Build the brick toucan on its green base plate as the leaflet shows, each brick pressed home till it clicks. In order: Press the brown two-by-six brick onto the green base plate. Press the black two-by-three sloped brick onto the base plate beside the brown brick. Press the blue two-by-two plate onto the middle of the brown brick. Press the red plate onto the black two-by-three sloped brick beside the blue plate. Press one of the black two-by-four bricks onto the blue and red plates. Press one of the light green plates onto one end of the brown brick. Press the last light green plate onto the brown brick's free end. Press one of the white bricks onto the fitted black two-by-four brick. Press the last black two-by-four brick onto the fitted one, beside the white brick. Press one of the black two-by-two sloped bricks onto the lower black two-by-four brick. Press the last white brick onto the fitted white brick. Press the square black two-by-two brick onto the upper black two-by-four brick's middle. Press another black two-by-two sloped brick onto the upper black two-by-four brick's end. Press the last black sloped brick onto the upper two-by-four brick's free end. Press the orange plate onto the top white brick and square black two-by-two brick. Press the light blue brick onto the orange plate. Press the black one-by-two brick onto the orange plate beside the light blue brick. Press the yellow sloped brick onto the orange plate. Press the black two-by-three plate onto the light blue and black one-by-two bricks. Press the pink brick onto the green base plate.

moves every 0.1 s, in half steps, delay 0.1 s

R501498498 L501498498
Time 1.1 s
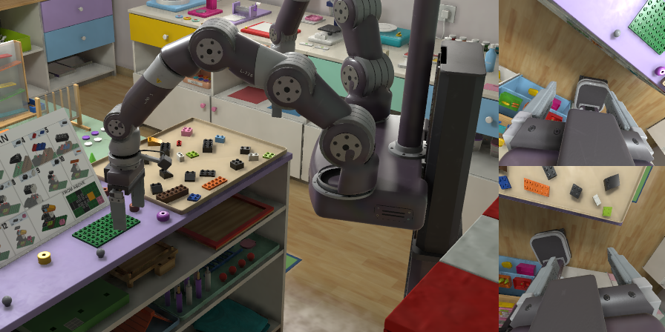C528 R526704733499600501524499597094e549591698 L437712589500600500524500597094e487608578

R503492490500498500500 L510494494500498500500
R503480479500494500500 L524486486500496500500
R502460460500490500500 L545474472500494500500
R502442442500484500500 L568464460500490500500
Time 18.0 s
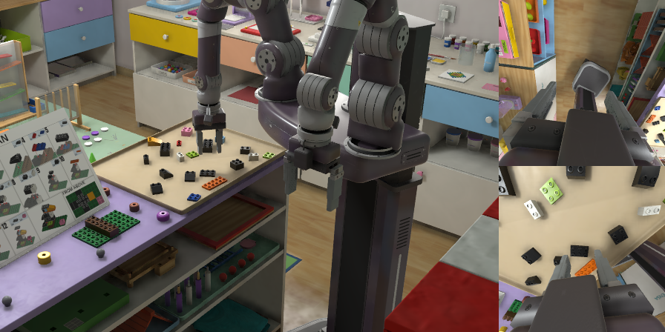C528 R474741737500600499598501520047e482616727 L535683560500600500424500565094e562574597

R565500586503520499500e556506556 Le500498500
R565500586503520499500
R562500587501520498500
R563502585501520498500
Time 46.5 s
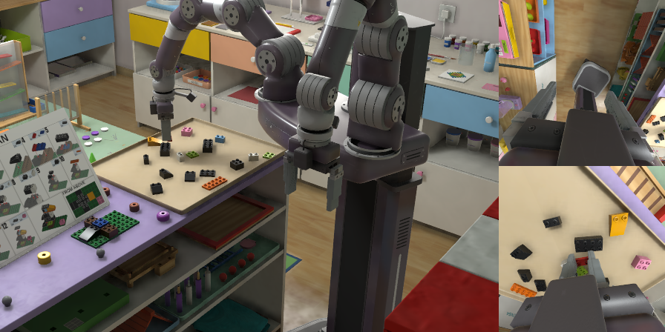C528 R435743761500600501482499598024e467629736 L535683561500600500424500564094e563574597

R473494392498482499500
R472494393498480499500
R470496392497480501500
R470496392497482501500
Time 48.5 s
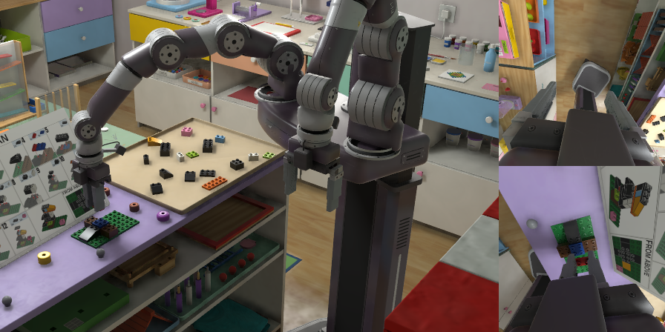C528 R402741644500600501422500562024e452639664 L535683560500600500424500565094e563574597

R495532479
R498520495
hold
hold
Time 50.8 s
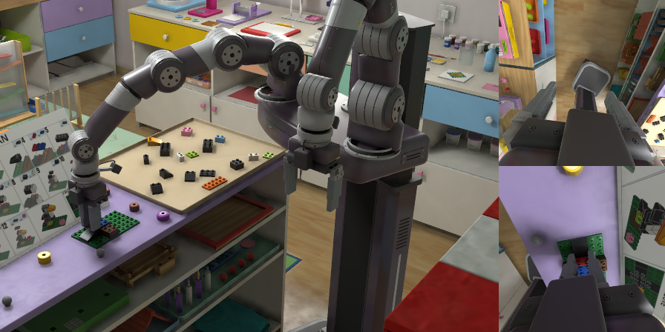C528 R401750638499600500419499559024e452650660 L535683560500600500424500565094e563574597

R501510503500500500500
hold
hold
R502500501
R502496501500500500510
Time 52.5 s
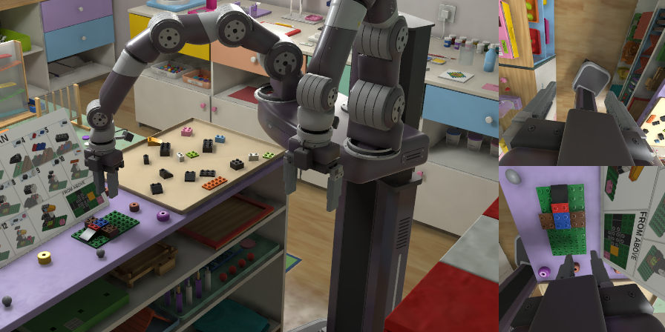C528 R408739666500600499411500546046e452630676 L535683560500600500424500564094e563574597

R529502600502484501500
R528502602501484498500
R528500602501484498500
R528500602500484500500
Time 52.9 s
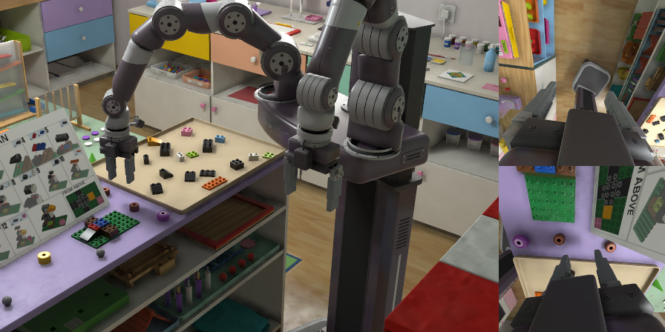C528 R414740688500600499406500535047e453625690 L535683560500600500424500565094e563574597

R529502600500484500500
R529502600503484499500
R529500600503486499500
R526500601502486501500
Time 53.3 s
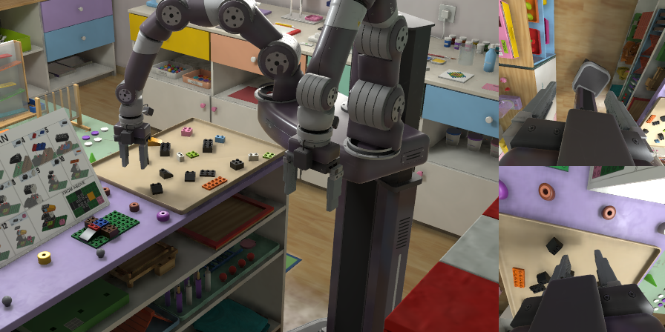C528 R420740711500600499403500523047e455624704 L535683560500600500424500564094e563574597

R526502601500484500500
R528502602500484500500
R528500602502484501500
R528500602503484499500
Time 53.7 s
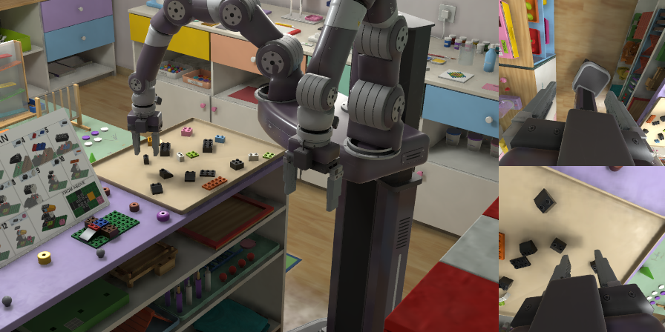C528 R426741733500600499401500512047e459625719 L535683560500600500424500565094e563574597

R528500602503484499500
R528504598502484501500
R523514588502486501500
R520526572500490500500
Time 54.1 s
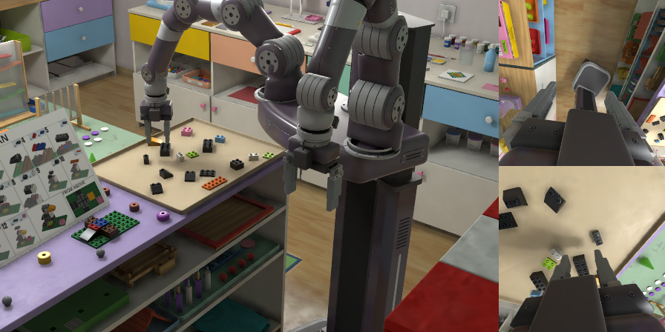C528 R432742755500600499400500499047e465628732 L535683561500600500424500565094e563574597

R513532543502494501500
R506532517
R502518505
R502504501
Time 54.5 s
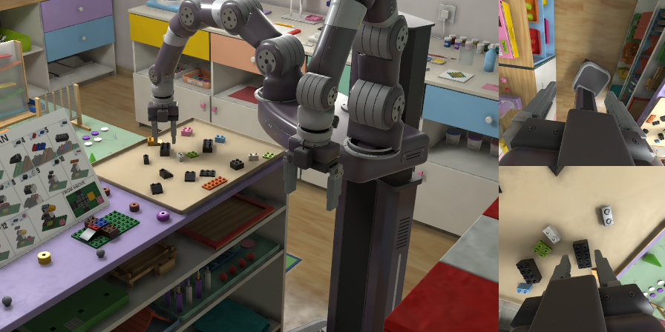C528 R435748765500600499400500494047e467635739 L535683561500600500424500565094e563574597

hold
R502498501500500500500
R500498500
hold
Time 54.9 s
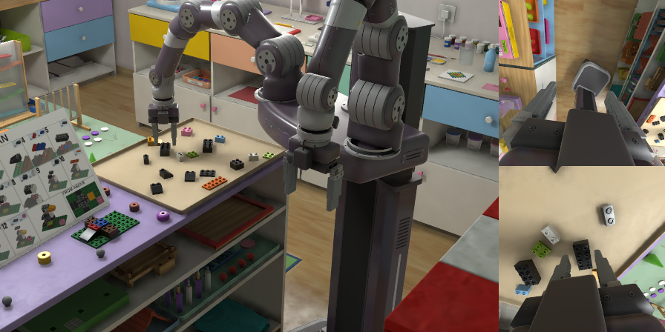C528 R435749766500600500400500494047e466636739 L535683561500600500424500564094e563574597

hold
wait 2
R502498496
hold
hold
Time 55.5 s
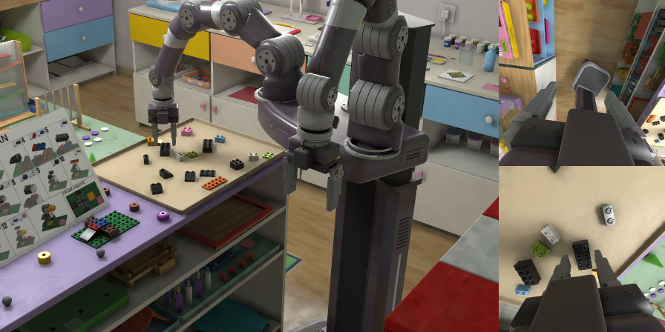C528 R434749766500600500400500494047e466636739 L535683561500600500424500564094e563574597

hold
R500510500
R500520500500502500500
R500524500
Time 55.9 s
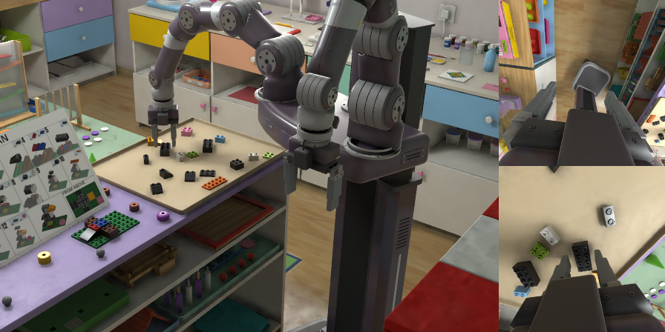C528 R434751765500600500400500494047e466637739 L535683561500600500424500564094e563574597

R501522498
R503512499
R503502499
hold
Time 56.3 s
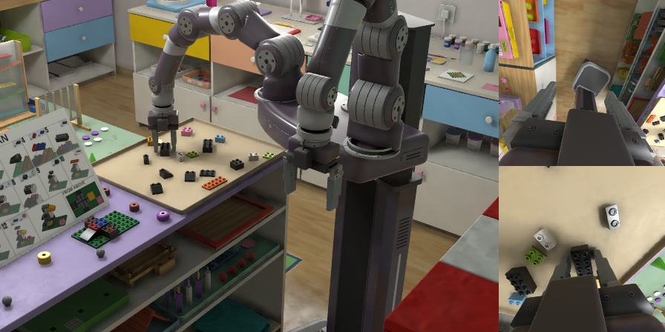C528 R434755766500600500400500495047e466642740 L535683561500600500424500565094e563574597

R501496498500500500472
hold
hold
hold
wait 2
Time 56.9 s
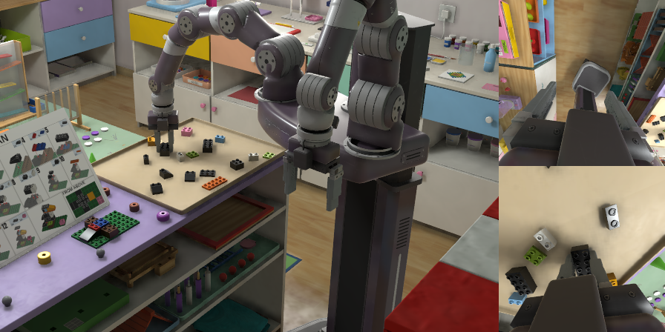C528 R434755766500600500400500495030e465641740 L535683561500600500424500565094e563574597

R503474499
R500452496
R495442472500504500500
R490444444500508500500
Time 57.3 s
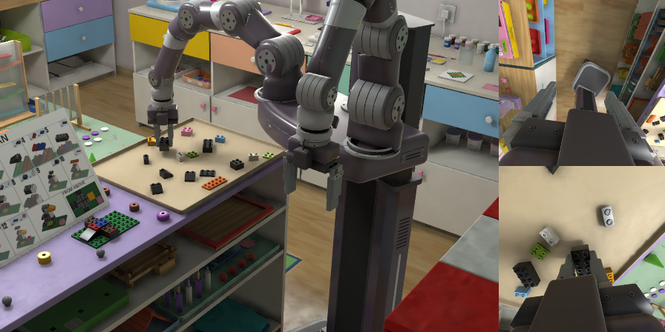C528 R434748765500600500400500495030e466637739 L535683561500600500424500564094e563574597

R484462418501512498500
R477482401499516497500
R476492393498518499500
R476494393497518501500
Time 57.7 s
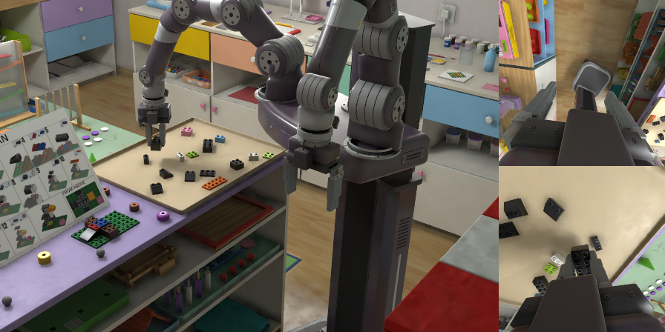C528 R429742746500600501400500506030e463627728 L535683560500600500424500564094e563574597

R476494393499516502500
R477494392500516500500
R477494392498518499500
R476494393497518501500
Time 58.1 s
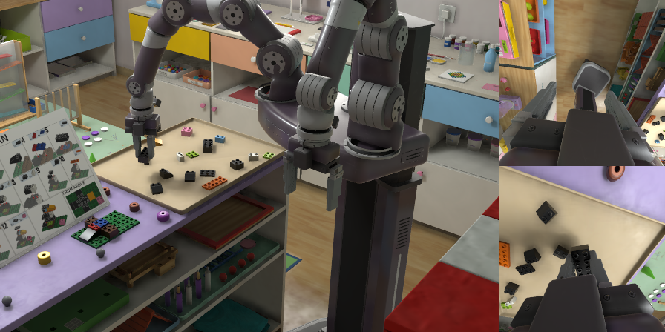C528 R424741722500600501402500519030e458624713 L535683561500600500424500564094e563574597

R475494392499518502500
R476494393500516500500
R476494393498516499500
R476494393497518501500
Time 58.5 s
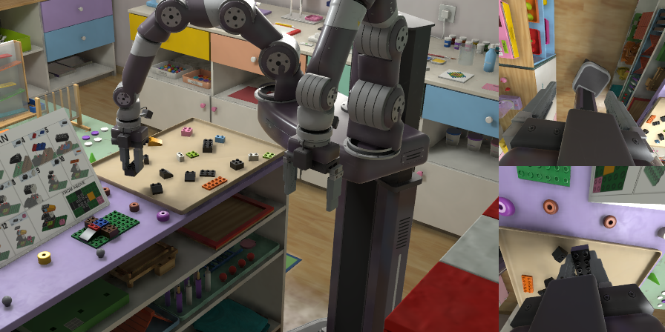C528 R418740699500600501405500531030e455623698 L535683560500600500424500565094e563574597

R476494393499518502500
R475494392500518500500
R475494392497516501500
R476494393497516501500
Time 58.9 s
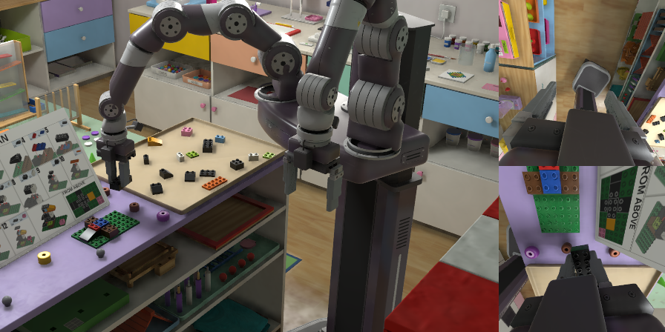C528 R412739675500600501410500544030e453625683 L535683560500600500424500565094e563574597

R476494393499518502500
R475498395499518502500
R479508406497514501500
R482522424497512501500
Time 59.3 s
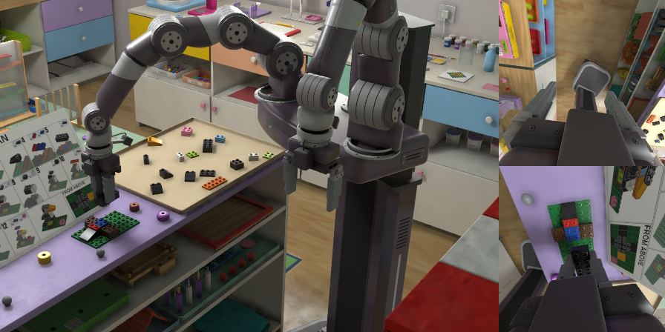C528 R406738652500600501416500555030e453631669 L535683560500600500424500565094e563574597

R489530453
R496532482499504502500
R500520496
hold
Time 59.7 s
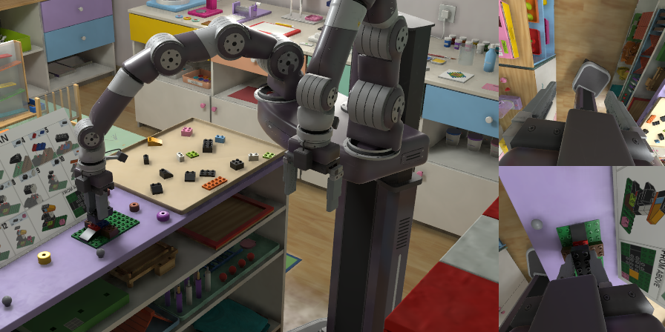C528 R404744643500600500419500559030e452640663 L535683560500600500424500565094e563574597

hold
hold
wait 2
R501500503
hold
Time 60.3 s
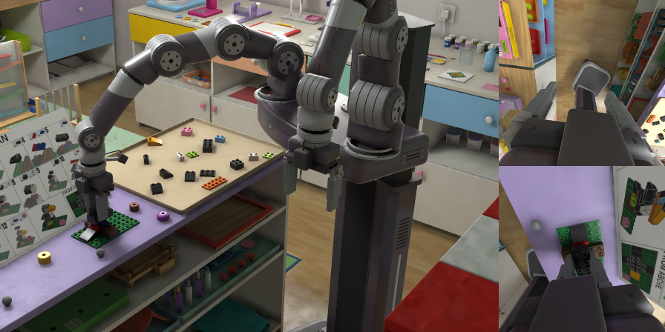C528 R404745643499600500419500559030e452641663 L535683560500600500424500564094e563574597

R501498503
hold
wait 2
R504502500
R504504500
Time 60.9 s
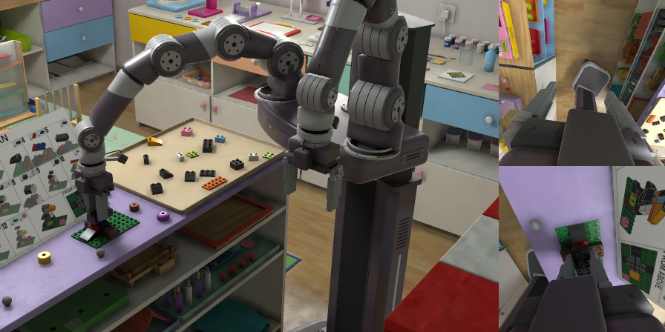C528 R404745643499600500419500559030e452641663 L535683560500600500424500565094e563574597

R502506501497498501500
R500506500
R501506498500500500500
R501504498
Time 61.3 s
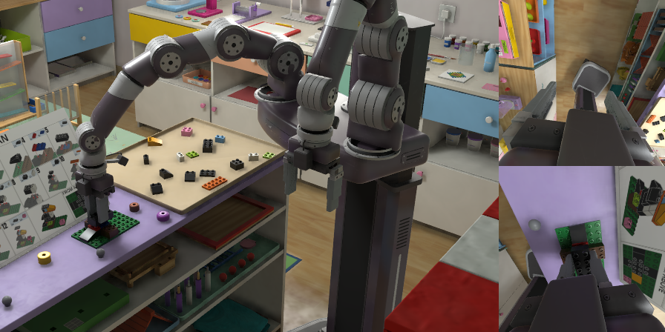C528 R404747643499600499419500558030e452642663 L535683560500600500424500565094e563574597

R499502502
R498500504
R503500504
R507498504
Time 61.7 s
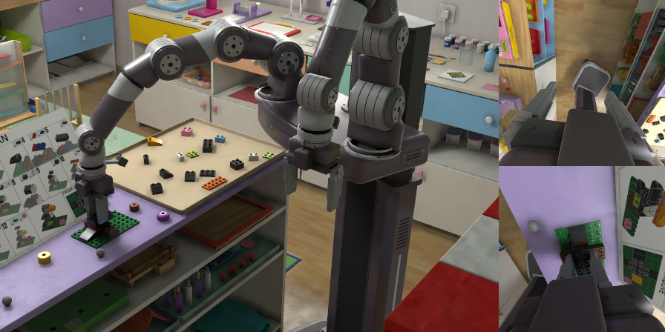C528 R404747643499600499419500559030e452643663 L535683560500600500424500564094e563574597

R504498500
R499500497
R498504499
R500508500
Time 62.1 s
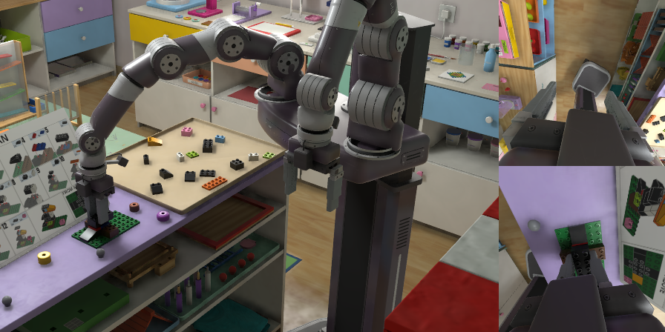C528 R404747643499600499419500559030e452643663 L535683560500600500424500565094e563574597

R502512501
R502516501
R502520501
R502522501
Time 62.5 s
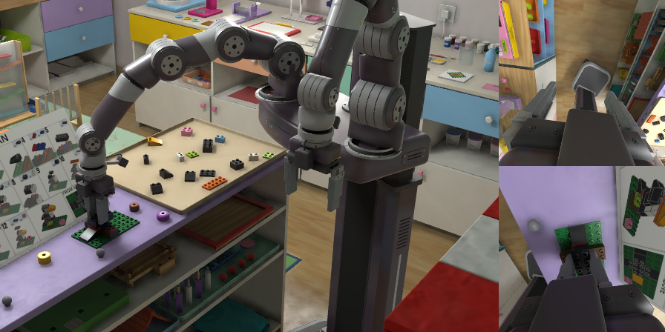C528 R404748643499600499419500559030e452644663 L536683560500600500424500565094e562574597

hold
hold
hold
R502508501
R502500501500500500510
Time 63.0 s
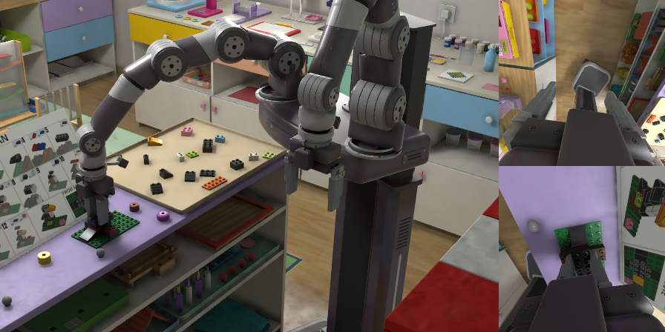C528 R404748643499600499419500559030e452645663 L536683560500600500424500565094e562574597

R502498501500500500508
R502496501
hold
R504492502
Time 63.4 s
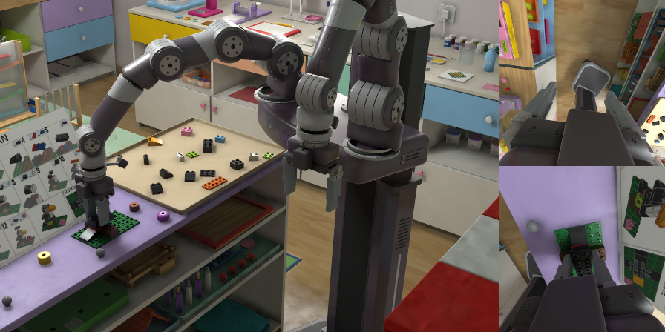C528 R404748643499600499419500559038e452644663 L535683560500600500424500565094e563574597

R502474501
R504454505500502500500
R523450524501508498500
R545456547501516498500
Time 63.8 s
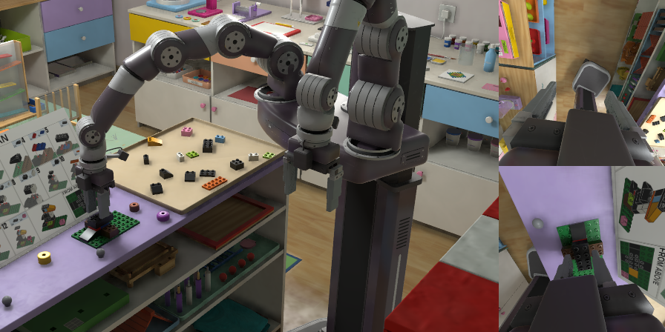C528 R405741644499600499420500560038e453639663 L535683560500600500424500564094e563574597

R564474567501522498500
R576492578501526498500
R579502580501528498500
R579502580501528498500
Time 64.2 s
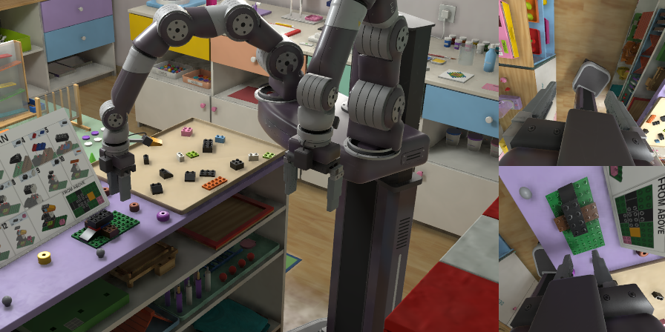C528 R419737659499600499431500573038e457624670 L535683560500600500424500564094e563574597

R580502583501528498500
R578502582503526499492
R579502580503528499500
R581502581501528498500
